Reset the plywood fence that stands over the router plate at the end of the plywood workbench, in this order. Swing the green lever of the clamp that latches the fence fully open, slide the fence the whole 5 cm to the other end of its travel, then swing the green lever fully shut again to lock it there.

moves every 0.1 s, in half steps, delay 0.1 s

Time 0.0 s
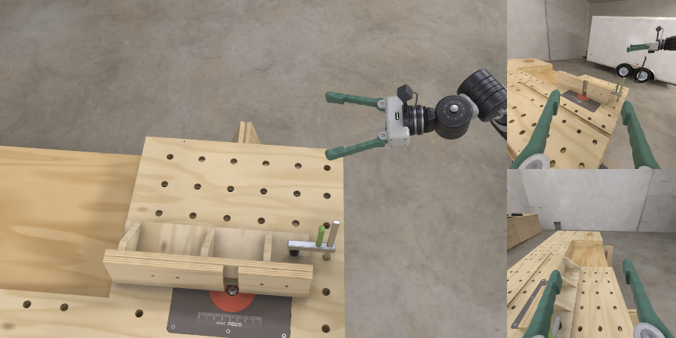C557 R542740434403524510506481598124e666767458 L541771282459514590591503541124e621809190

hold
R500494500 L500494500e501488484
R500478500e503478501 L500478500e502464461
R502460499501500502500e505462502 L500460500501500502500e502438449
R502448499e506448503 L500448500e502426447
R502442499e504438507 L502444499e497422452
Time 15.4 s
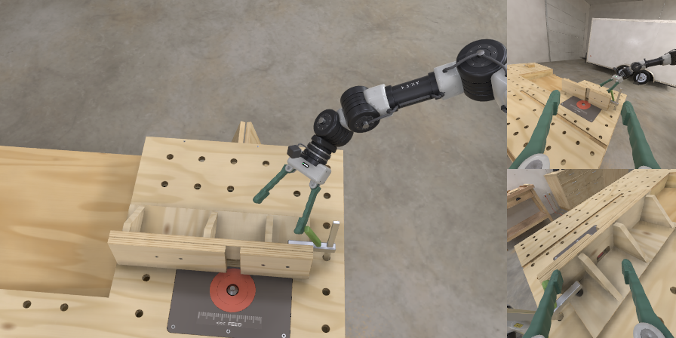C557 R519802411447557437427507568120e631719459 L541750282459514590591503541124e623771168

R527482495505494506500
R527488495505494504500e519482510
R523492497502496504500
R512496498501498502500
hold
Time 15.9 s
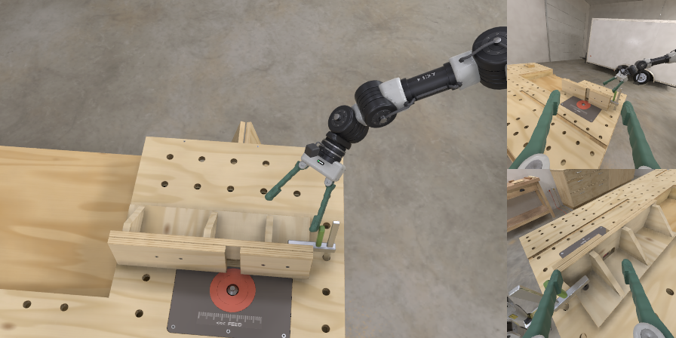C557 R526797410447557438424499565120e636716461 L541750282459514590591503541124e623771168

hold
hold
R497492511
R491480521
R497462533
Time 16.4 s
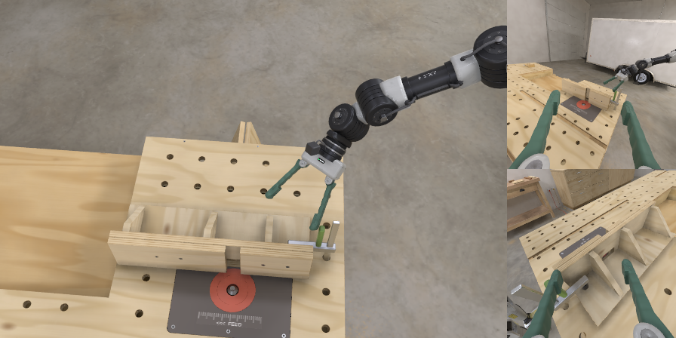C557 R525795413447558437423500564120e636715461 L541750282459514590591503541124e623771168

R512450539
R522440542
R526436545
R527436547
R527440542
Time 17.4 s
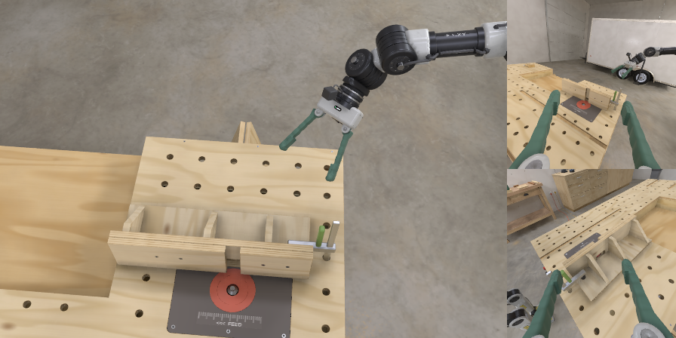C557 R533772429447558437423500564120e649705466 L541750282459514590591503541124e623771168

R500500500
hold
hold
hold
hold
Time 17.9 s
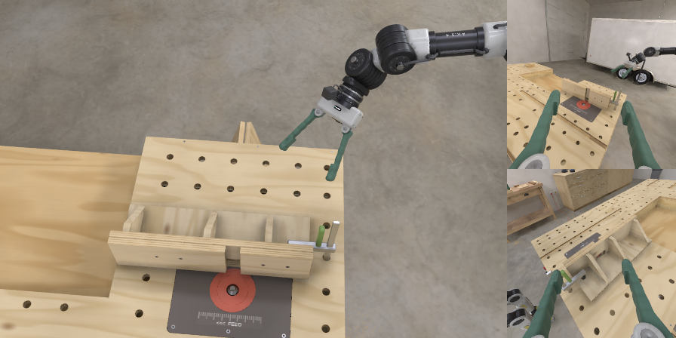C557 R533772429447558437423500564120e649705466 L541750282459514590591503541124e623771168

hold
hold
hold
hold
hold
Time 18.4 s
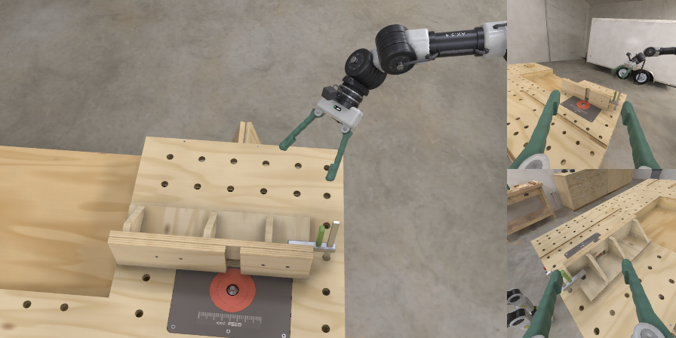C557 R533772429447558437423500564120e649705466 L541750282459514590591503541124e623771168

done
